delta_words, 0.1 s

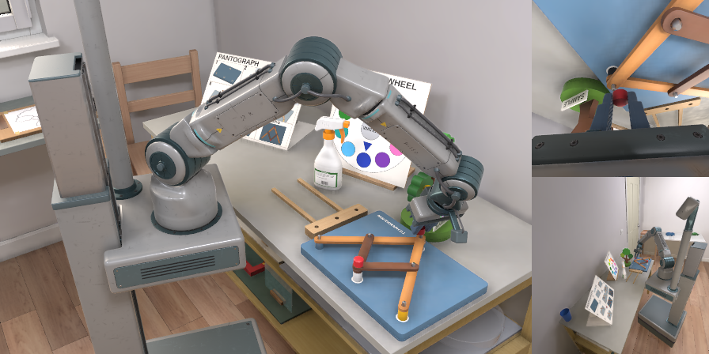R 319 756 1012, -13 87 48, -97 0 -26, 20. Camera 852, -2 52 86, 100 4 0

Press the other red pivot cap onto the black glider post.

R right 10 down 2 near 1 tipaway 0 close 20
